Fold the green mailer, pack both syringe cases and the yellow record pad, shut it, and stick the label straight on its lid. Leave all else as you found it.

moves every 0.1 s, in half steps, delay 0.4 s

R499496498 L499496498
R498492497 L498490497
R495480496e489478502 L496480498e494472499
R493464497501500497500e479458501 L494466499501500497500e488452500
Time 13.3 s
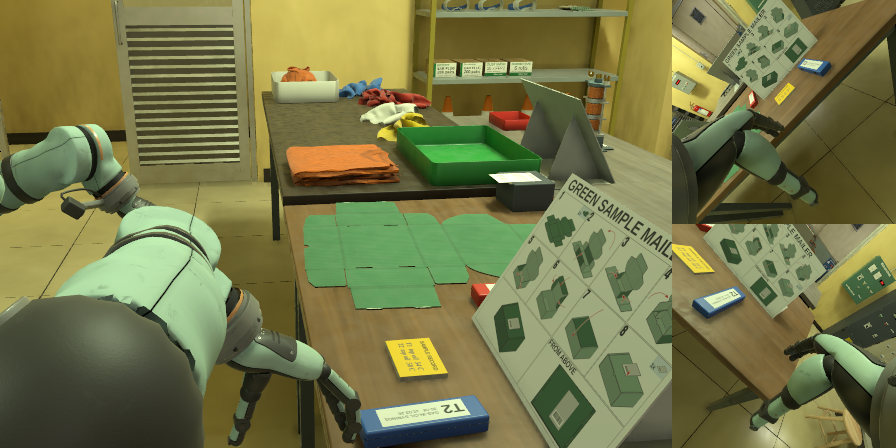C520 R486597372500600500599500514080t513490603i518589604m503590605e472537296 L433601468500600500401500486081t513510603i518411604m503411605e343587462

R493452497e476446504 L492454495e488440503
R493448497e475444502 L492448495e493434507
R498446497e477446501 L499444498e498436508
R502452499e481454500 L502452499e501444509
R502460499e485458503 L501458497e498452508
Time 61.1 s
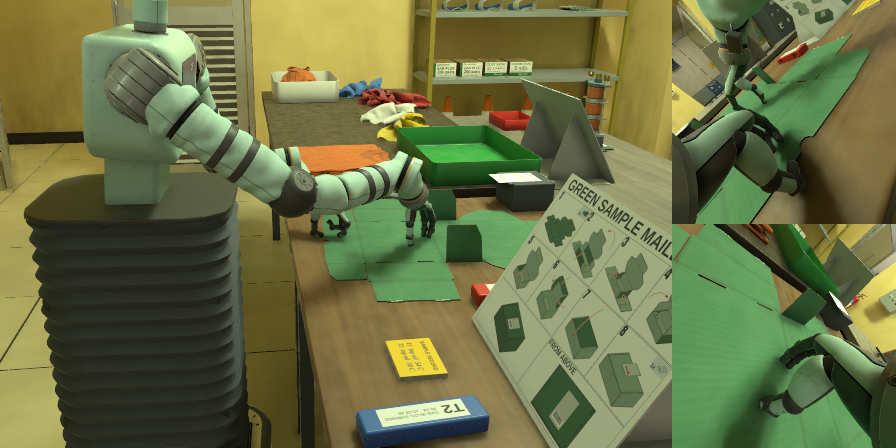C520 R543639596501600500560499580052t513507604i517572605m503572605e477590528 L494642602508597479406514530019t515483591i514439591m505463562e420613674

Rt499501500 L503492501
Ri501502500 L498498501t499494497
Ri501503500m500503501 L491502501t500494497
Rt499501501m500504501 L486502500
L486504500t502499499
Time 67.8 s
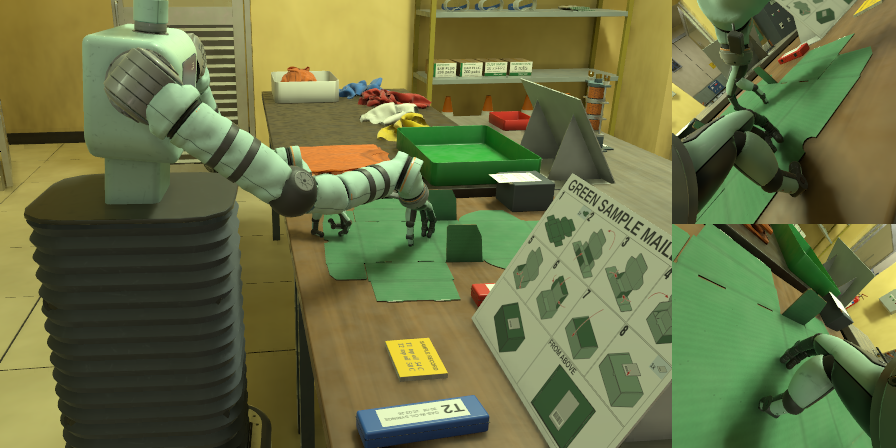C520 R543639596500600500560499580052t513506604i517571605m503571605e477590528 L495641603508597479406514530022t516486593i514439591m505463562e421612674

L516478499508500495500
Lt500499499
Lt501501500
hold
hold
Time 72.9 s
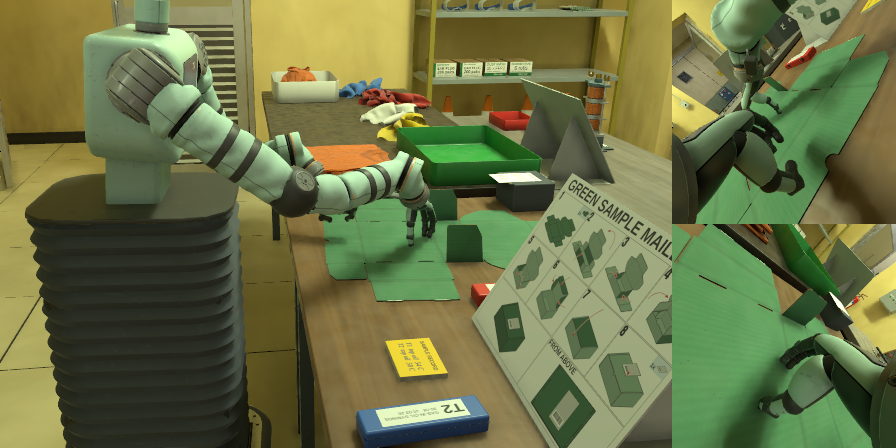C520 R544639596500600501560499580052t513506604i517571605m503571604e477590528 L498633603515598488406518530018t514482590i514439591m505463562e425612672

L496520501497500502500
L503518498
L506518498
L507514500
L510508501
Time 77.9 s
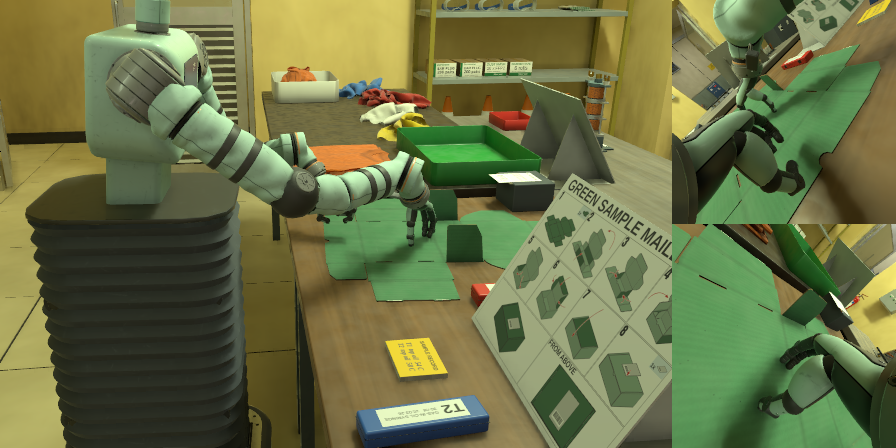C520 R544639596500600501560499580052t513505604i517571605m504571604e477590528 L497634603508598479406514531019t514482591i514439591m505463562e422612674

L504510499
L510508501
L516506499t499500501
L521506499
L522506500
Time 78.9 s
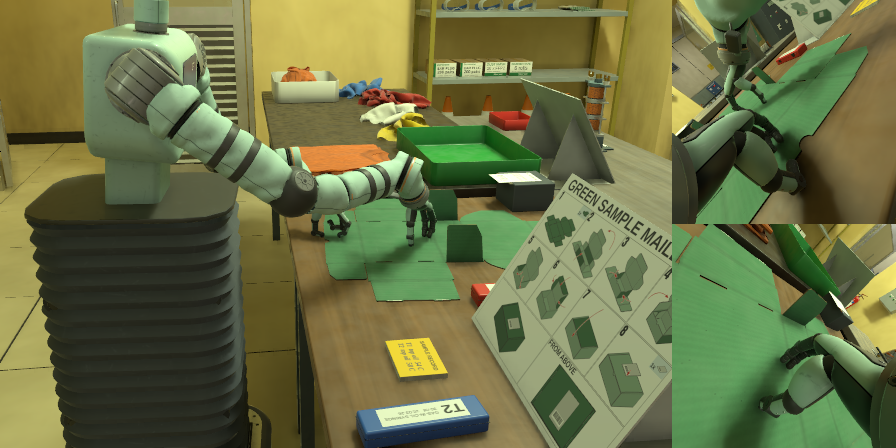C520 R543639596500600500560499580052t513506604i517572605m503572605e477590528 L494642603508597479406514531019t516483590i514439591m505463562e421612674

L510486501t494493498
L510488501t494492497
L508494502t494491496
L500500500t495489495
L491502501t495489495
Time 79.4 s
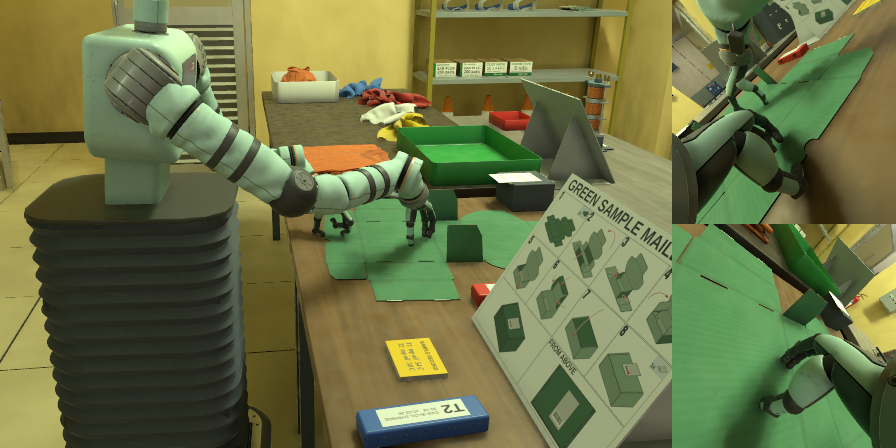C520 R543639596500600500560499580052t512507604i517572605m503572605e477590528 L496641603508598479406514531024t516488593i514439591m505463562e422612674

L487502502t496489495
L488504500
L494510499t500495498
L502514499t502501501
L510510501t504505503
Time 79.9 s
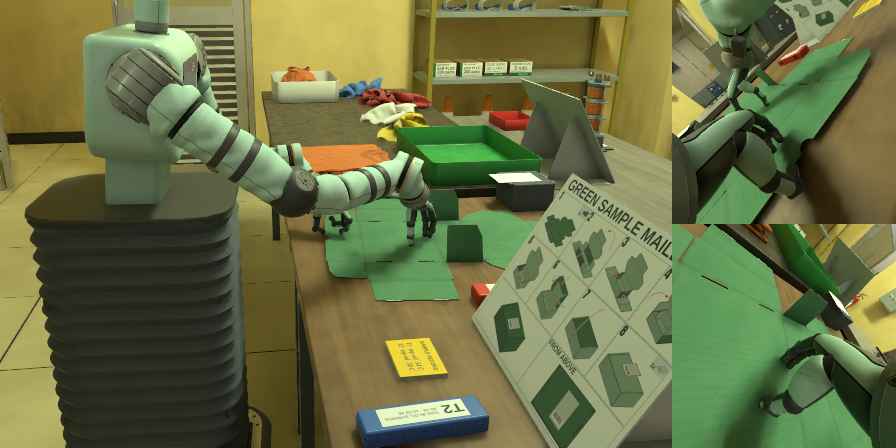C520 R544639596500600500560499580052t513507604i517573605m503572604e477590528 L494640603508597479406514531020t512483590i514439591m505463562e421612674

L517502501t503506503
L522502500t503506504
L522504500t502504503
L516496499t501503503
L511484498t499502502
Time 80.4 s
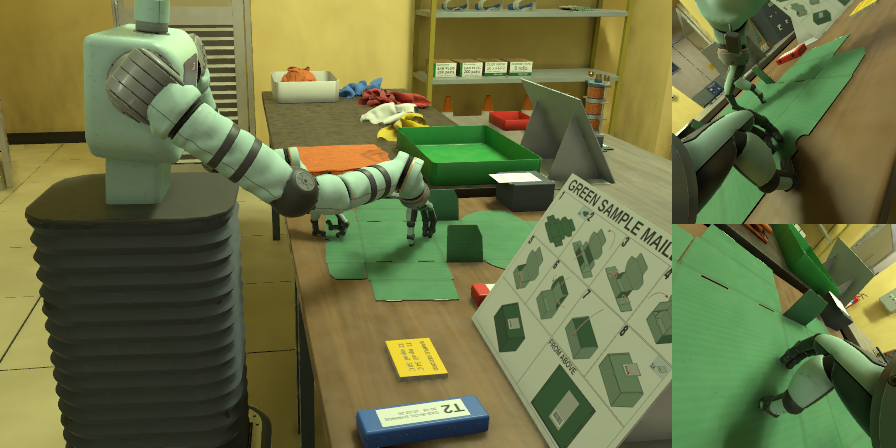C520 R544639596500600500560499580052t513507604i517572605m503572604e477590528 L493642603508597479406515531014t512478587i514439591m505463562e419612674

L509476499502500496500t498501501
L507472500507498493500t499499499
L510466501511498491500t499498499
L513466498512500490500
L511480498508500495500
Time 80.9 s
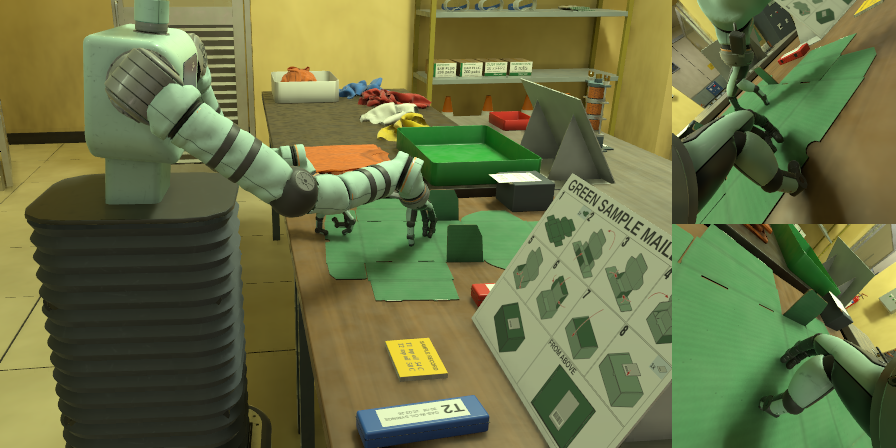C520 R544639596500600500560499580052t513507604i516572605m503571604e477590528 L497640603508598479406514531021t515484592i514439591m505463562e423612674

hold
hold
L500498500
hold
hold
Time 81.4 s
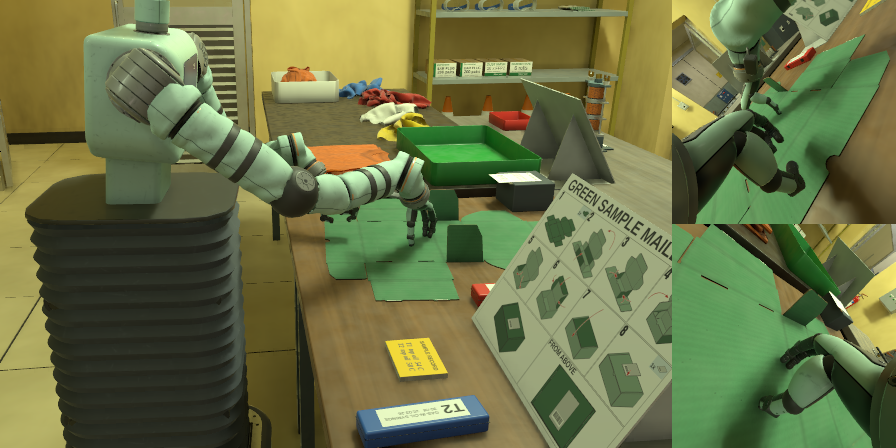C520 R544639596500600501560499580052t513507604i517572605m503571604e477590528 L500633603515598488407518532019t514483591i514439591m505463562e426612672

L476516499493500507500
L454530499486502511500
L463528498487502509500e470498520
L483524499492500505500
L496520501
L502516499
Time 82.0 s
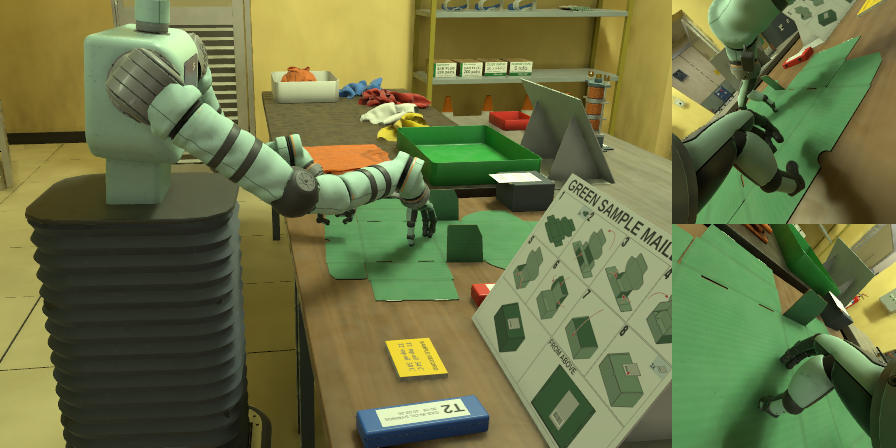C520 R544639596500600501560499580052t513506604i517572605m503571604e477590528 L497634603513598486406517531019t514483591i514439591m505463562e423612672

L506516498
L507514500
L510508501
L514508500
L519508500t499499501
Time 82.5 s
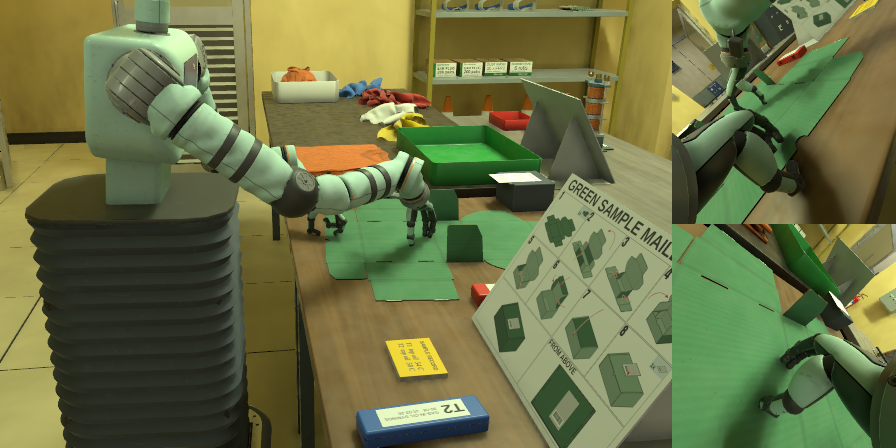C520 R544639596500600500560499580052t513507604i517572605m503571604e477590528 L492641603508597479406515531019t514483591i514439591m505463562e418612675

L520508501
L518508502
L520506501
L517500501t496497501
L514494500
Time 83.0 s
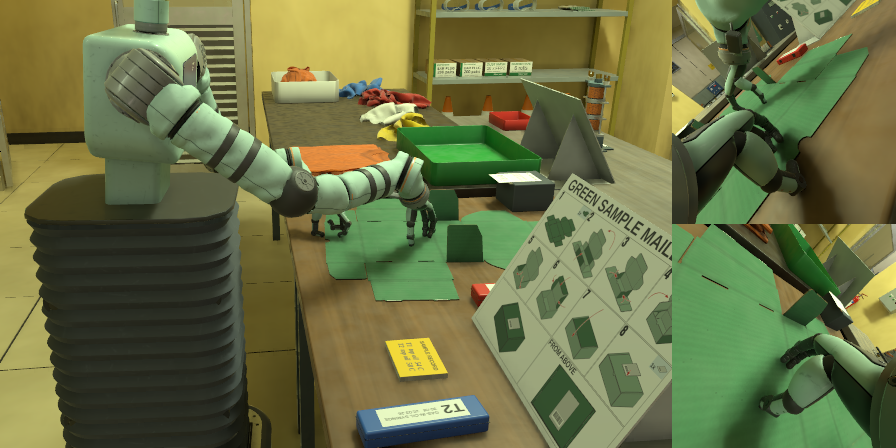C520 R543639596500600500560499580052t513507604i516573605m503572604e477590528 L495642603508597479406514531019t515483590i514439591m505463562e420612674

L512488500t494494499
L510486501t494493498
L508488502t494491497
L506494501t494490496
L498500501t495489495
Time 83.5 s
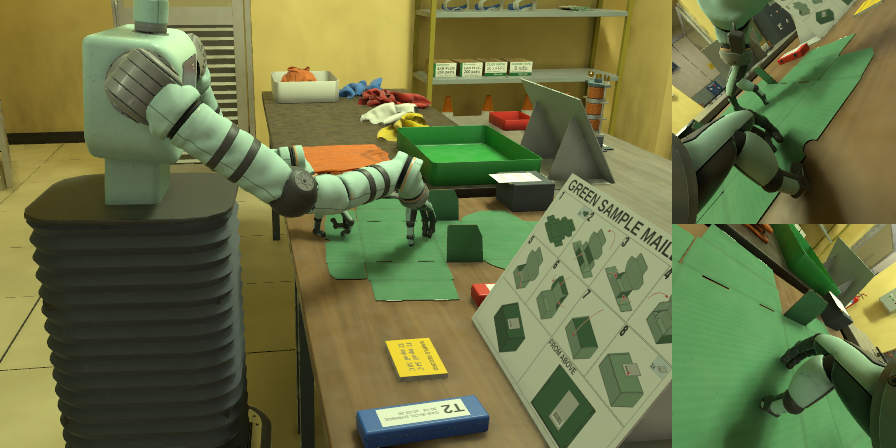C520 R543639596500600500560500580052t512507604i516573605m503572604e477590528 L496641603508597479406514531023t517487593i514439591m505463562e422612674

L492502503t495489495
L488502503t496490495
L487504502
L493512500t500497499
L502516499t503504502
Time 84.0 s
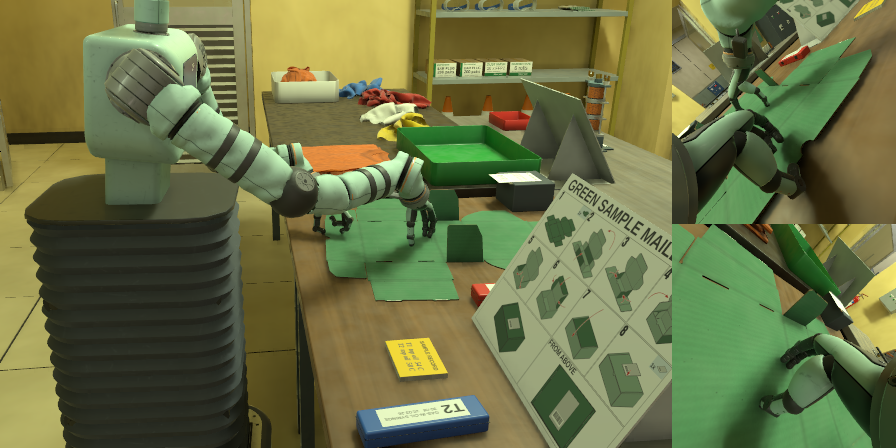C520 R544639596500600500560500580052t512507604i516573605m503572604e477590528 L495640603508597479406515530020t513484591i514439591m505463562e422612674

L512510500t504506503
L517502501t503506503
L521504499
L521504499t501503503
L517494501
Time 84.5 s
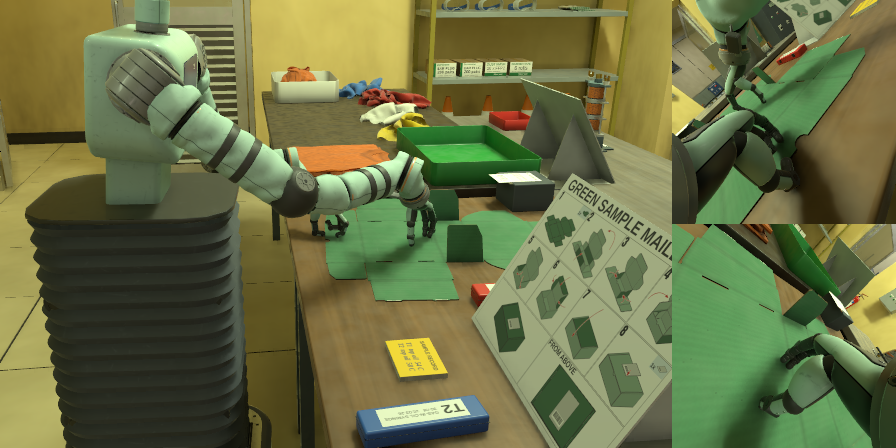C520 R544639596500600500560499580052t513507604i517572605m503571604e477590528 L493642603509597479406515531014t511478588i514439591m505463562e419613674

L512484500
L509476499503500498500
L507470500508500495500t499499500
L510468501511498491500t499499499
L513468498512498490500
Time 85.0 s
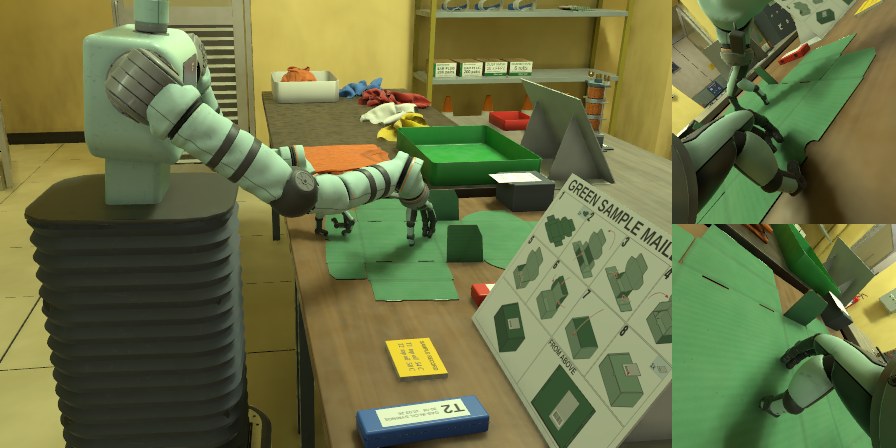C520 R544639596500600500560500580052t512507604i516572605m503571604e477590528 L497641603508597479406514531020t515484591i514439591m505463562e422612674

L511478498e515496497
hold
hold
hold
L476514499493502507500
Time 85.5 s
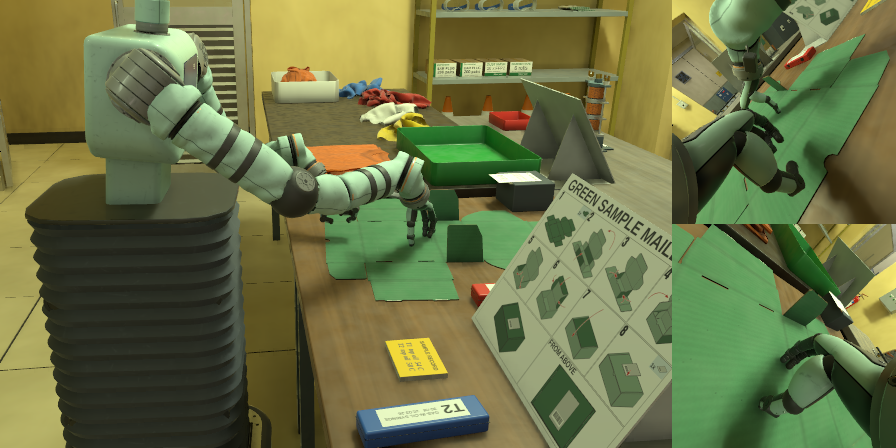C520 R544639596500600500560499580052t513507604i517572605m504571604e477590528 L500633603515598487407518531019t514483591i514439591m505463562e425612672

L453530497486502511500
L461530499489500509500
L481524500493500504500
L496520501497502502500
L504516499
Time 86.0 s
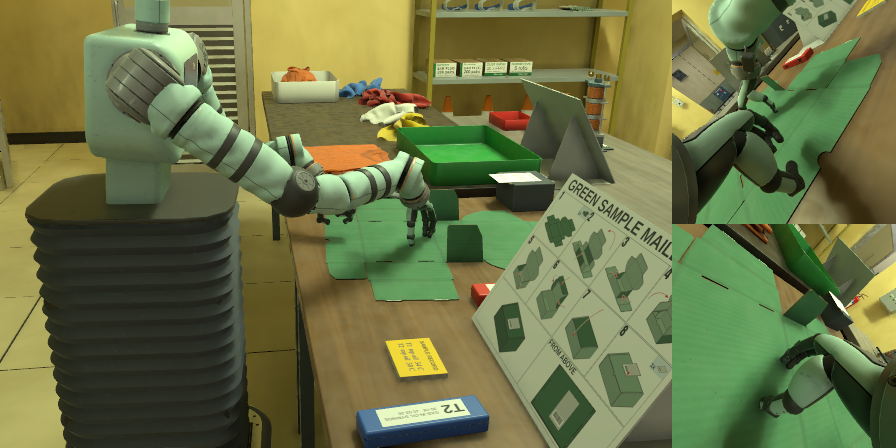C520 R544639596500600501560499580052t513507604i517572605m504571604e477590528 L496635603511598483406516531019t514483590i514439591m505463562e424612673

L506516498
L506514498
L510508501
L516508502t500500501
L520506501
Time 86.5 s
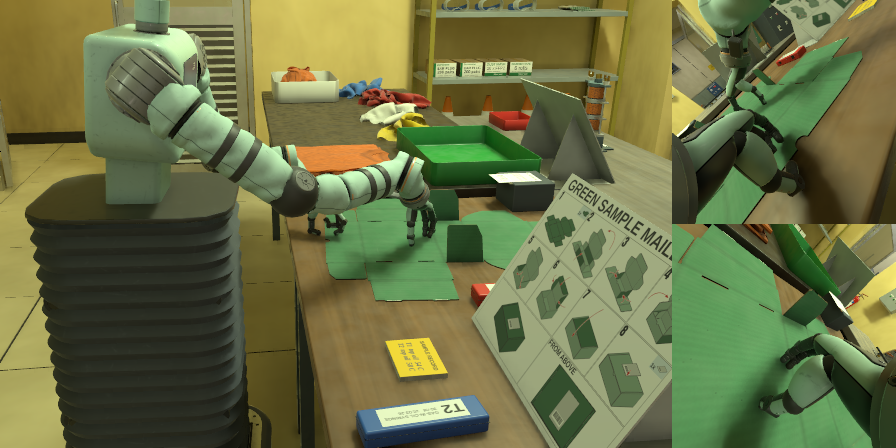C520 R544639596500600500560499580052t513507604i517572605m503571604e477590528 L492641603508597479406515531019t514483590i514439591m505463562e419612675

L520506501
L519506500t498500502
L522506500
L519502500
L513496498t495496500
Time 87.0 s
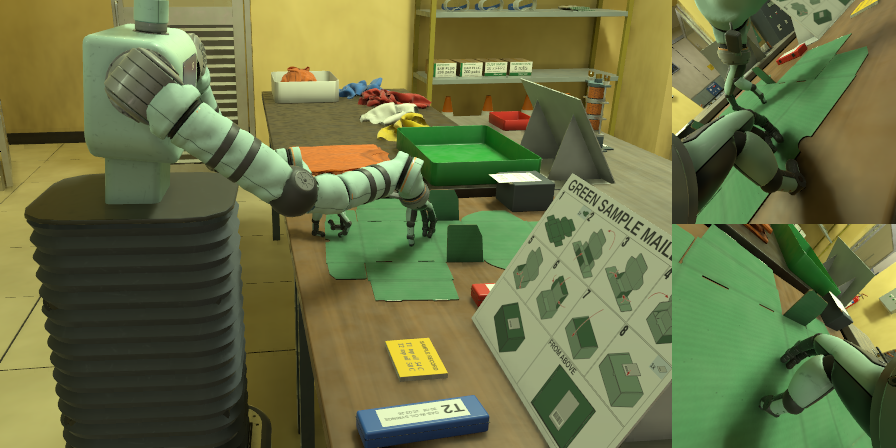C520 R543639596500600500560500580052t512507604i516573605m503572604e477590528 L494642603508597479406514531018t515482589i514439591m505463562e421612675

L511490498t494494499
L507486500t494493497
L506488501t495491496
Lt495490496
L499498503t495490496
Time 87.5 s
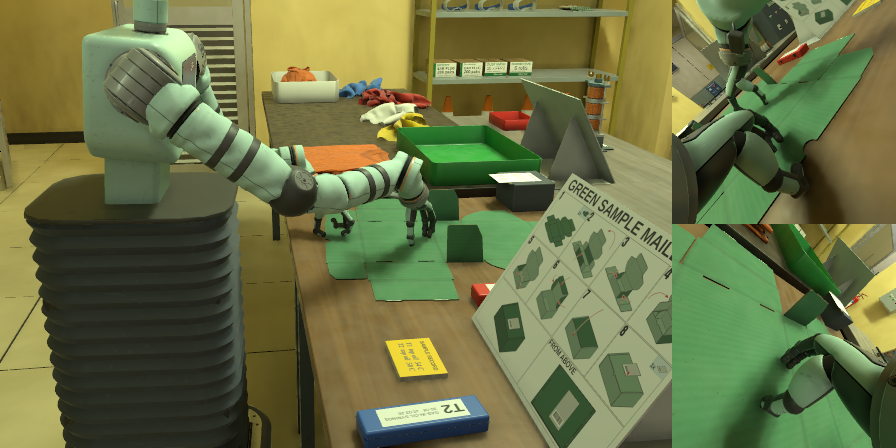C520 R543639596500600500560500580052t512508604i516573605m503571604e477590528 L496641603508597479406514531024t516487593i514439591m505463562e423611675

L491502501t495489495
L488504500t496490496
L488504500
L493510500t499495498
L502516499t502502501
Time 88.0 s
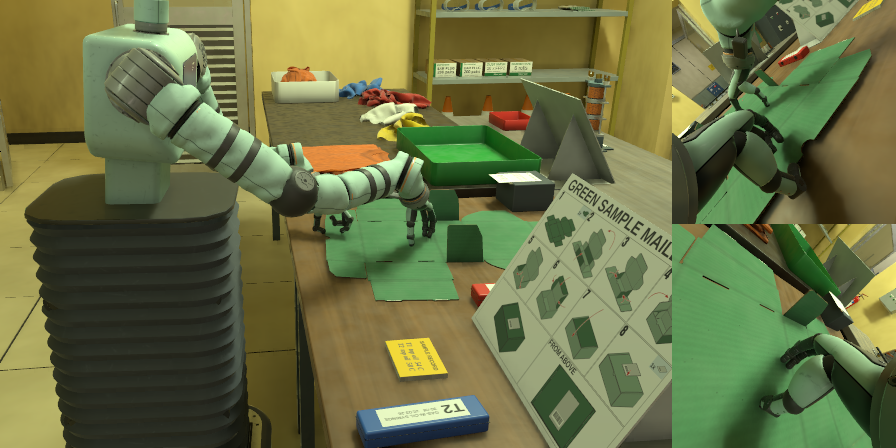C520 R543639596500600500560500580052t512507604i517573605m503571604e477590528 L495640603508597479406515531020t513484591i514439591m505463562e422612675

L512510500t503505502
L517502501t503506503
L520504501t503505503
L522504500t502504503
L518494498
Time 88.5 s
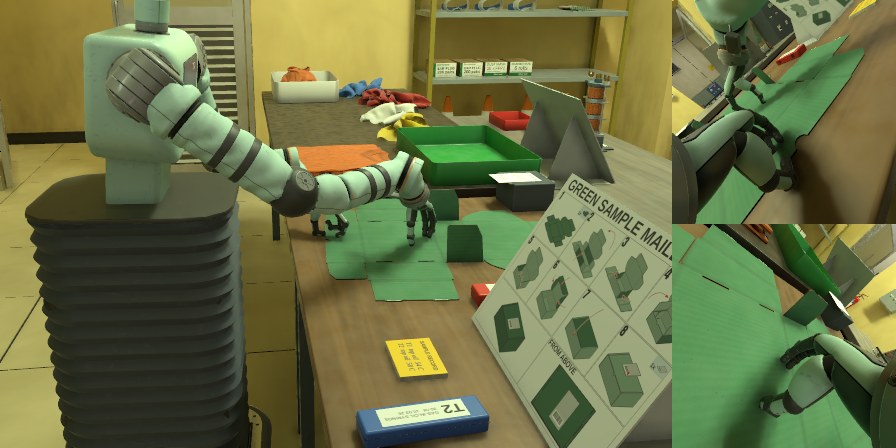C520 R544639596500600500560499580052t512507604i517572605m504571604e477590528 L493642603508597479406515531013t511477587i514439591m505463562e419612675

L511484498t499502503
L509476499503498498500
L507470500507498493500t499499500
L510466501511498491500t499498499e516498495
L514466500511498491500
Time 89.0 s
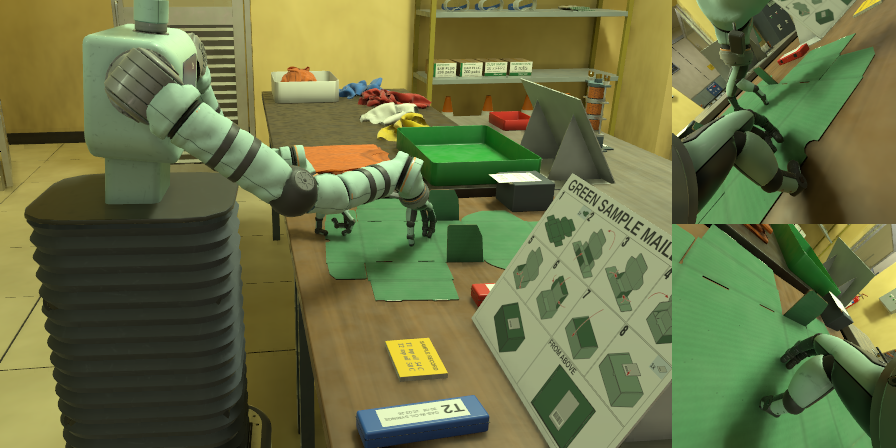C520 R544639596500600500560500580052t512507604i517572605m503571604e477590528 L497641603508597479406514531020t515484591i514439591m505463562e423612674

L511480498508500495500
hold
hold
hold
L476514499492500505500
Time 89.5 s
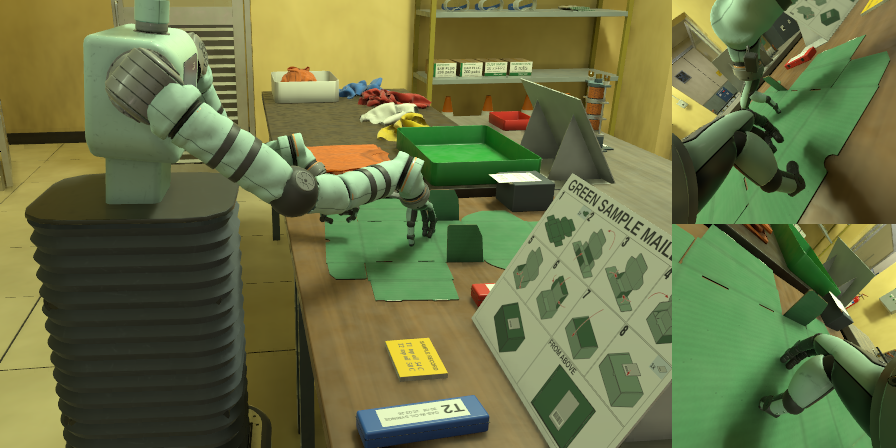C520 R544639596500600500560499580052t512507604i517572605m504571604e477590528 L500633603515598487407518531019t514483591i514439591m505463562e426611673

L454530499486502511500
L462530501488502510500
L481524500493500507500
L494520499
L503518498
L506516498
